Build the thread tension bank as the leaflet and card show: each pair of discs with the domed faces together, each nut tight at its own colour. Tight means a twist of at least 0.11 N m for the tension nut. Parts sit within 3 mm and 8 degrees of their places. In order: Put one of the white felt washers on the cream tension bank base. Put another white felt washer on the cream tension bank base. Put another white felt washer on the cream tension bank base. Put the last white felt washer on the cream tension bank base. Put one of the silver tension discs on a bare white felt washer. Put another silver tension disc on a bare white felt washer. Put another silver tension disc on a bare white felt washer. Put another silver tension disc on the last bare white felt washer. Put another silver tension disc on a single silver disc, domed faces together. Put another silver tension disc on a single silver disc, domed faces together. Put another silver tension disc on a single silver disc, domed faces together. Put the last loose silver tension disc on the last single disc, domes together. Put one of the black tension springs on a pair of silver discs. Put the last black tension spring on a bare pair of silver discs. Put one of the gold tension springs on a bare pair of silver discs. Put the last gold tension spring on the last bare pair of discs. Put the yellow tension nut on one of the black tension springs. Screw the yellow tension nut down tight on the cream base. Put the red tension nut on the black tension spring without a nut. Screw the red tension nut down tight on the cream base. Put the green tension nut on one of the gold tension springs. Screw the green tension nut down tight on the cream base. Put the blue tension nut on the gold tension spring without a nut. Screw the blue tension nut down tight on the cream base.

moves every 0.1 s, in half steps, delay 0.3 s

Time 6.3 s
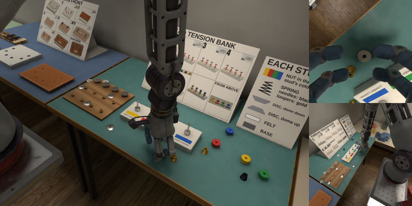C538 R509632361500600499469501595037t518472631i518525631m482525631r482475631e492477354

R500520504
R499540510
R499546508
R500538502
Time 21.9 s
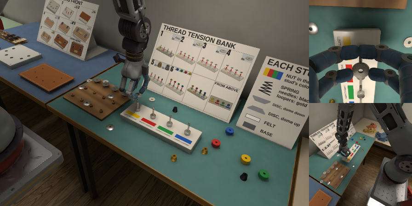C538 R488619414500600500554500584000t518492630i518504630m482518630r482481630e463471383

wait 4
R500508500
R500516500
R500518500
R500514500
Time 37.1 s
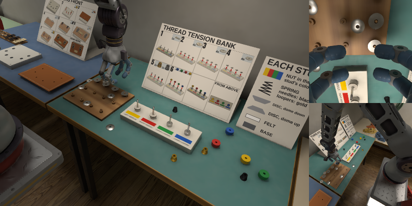C538 R462617441500600500558500582035t518474631i518526631m482526630r482475631e444473396

R421504569
R424510568
R426520566502502502500
R431536560
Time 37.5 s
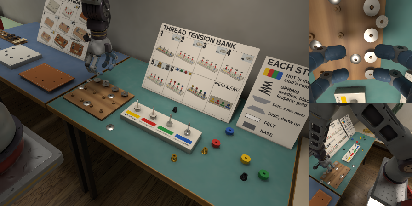C538 R445617455501600500559500581035t518474631i518526631m482526630r482475631e433477402

R439548553500502500500
R457556537500502500500
R473556523502502500500
R489546511502502500500
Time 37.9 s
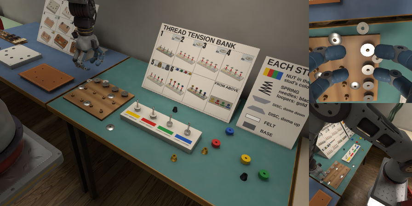C538 R431624468500600499560500580035t518474631i518526631m482526630r482475631e424487410

R496530504
R500516502
hold
hold
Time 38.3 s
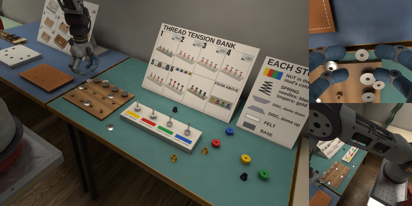C538 R427633471500600500561500579035t518474631i518526631m482526630r482475631e422495415

hold
R502510502500498500500
R504522502500496500500
R502532502
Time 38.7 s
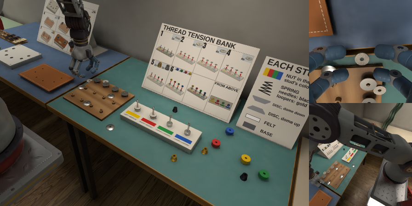C538 R427634471500600500561500579035t518474631i518526631m482526630r482475631e422496415

R500534500
R500534500
R500526502
R500514500
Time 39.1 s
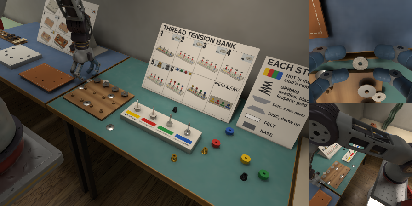C538 R427640472500600500559500580035t518474631i518526631m482526630r482475631e422500418

hold
hold
Rt500501500i500499500m500499500r500502500
Rt500505500i500495500m500495500r500505500
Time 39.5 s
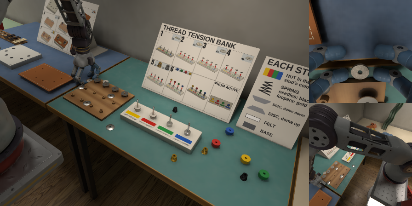C538 R427644472500600500559500580035t518474631i518525630m482525630r482475630e422503419

hold
Ri500495500m500495500r500505500
Rt500502500i500496500m500495500r500505500
Rt500502500i500496500m500496500r500505500
Rt500503500i500496500m500500501r500500501
Rt500504500i500496500m500501500r500499500
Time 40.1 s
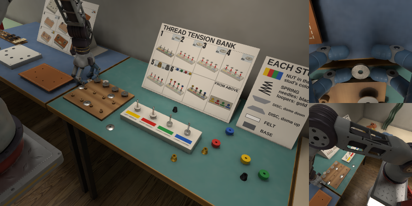C538 R427644472500600500559500580024t518479631i518520630m482520630r482481630e422503419

Rt500504500i500496501
Rt500504500i500496501
Rt500503500i500495500
Rt500503500i500495500
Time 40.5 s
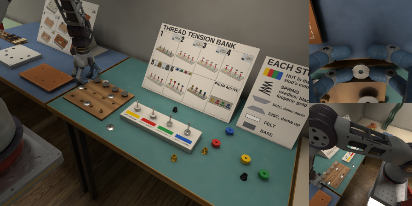C538 R427644472500600500559500580017t518483631i518516630m482520631r482481631e422503419

Rt500503500i500495500
Rt500503500i500495500
Rt500503500i500495500
Rt500503500i500496500
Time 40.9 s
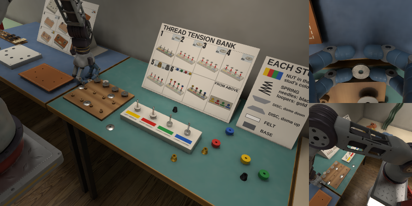C538 R427644472500600500559500580007t518487631i518510630m482520630r482480631e422503419

Rt500503500
Rt500503500
Rt500503500
Rt500503500
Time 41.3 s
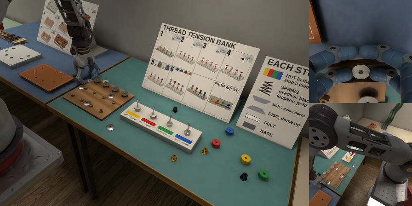C538 R427644472500600500559500580000t518491631i518505631m482520630r482480631e422503419

Rt500504500
Rt500499499m500499500r500501500
Rt500501498i500495497m500496498r500505498
Rt500500499i500498499m500499500r500501500
Rt500504500i500499500
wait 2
R500496500t500500498i500496498m500497499r500503499
R500486500t500501497i500493496m500494497r500506497
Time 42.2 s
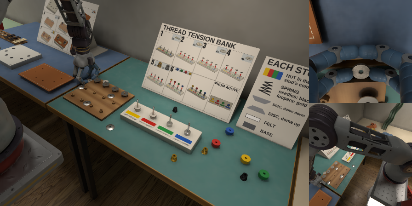C538 R427644472500600500559500580000t518493631i518506631m482520630r482481631e422503419

R502468500m500495498
R504452498t500503498m500495498
R513436489
R523426478
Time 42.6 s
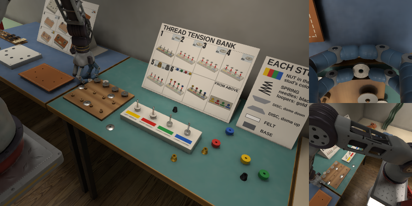C538 R427640472500600500559500580000t518492630i518504630m482519630r482482630e422500417

R540428464500498500500
R556442452
R569458442
R574472436
